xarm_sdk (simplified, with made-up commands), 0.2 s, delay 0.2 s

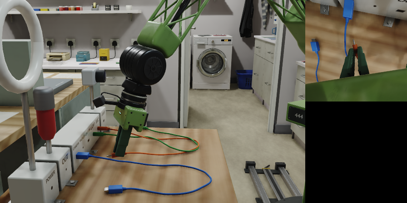R 978 27 23, 29 -3 -96, -13 -99 0, 10. Camera 1234 729 369, -44 -86 -26, -89 45 -1
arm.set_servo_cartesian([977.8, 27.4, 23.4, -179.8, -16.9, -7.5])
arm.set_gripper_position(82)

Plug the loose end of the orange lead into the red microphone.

arm.set_servo_cartesian([1018.8, 64.5, 54.2, -179.7, -16.8, -20.5])
arm.set_gripper_position(2)
